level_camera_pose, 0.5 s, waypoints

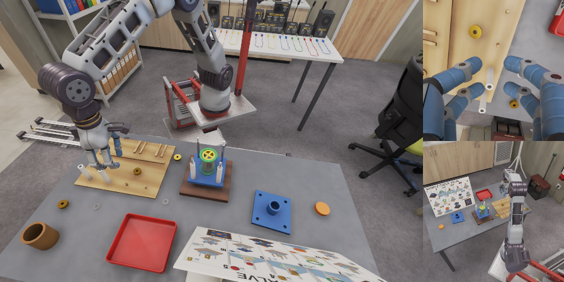R -288 472 353, 0 100 0, 12 0 -99, 25, tips 18 -21 147, 18 20 146, -18 20 147, -18 -20 146. Base. Camera 1422, 3 73 68, 100 -4 0
R428618338500600500512500401025t500500500i500500500m500500500r500500500 B500500500

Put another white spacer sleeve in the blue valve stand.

R409626340500600500476500403026m500499500
